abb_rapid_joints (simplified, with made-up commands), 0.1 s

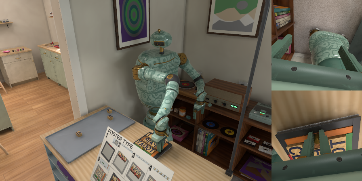R joints 103 -6 121 81 58 72 87, 491 -465 893, 0 0 -100, 7 -100 0, 13. L joints 25 43 -54 116 75 -110 92, 331 207 762, 0 0 -100, 0 -100 0, 110. Torso joints 339. Base. Camera 1102 -1137 1711, -70 57 -42, 65 76 -4
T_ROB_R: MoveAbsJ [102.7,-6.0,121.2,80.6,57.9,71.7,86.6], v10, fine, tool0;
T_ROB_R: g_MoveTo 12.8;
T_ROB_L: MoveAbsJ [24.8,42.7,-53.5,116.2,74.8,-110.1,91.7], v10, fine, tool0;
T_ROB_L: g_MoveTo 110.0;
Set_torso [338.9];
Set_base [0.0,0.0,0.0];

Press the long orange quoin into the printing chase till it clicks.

T_ROB_R: MoveAbsJ [102.9,-6.2,121.1,80.7,57.7,72.0,86.6], v10, fine, tool0;
T_ROB_R: g_MoveTo 6.7;
T_ROB_L: MoveAbsJ [24.7,42.8,-53.5,116.2,74.8,-110.0,91.6], v10, fine, tool0;
Set_base [-0.2,-0.1,0.0];
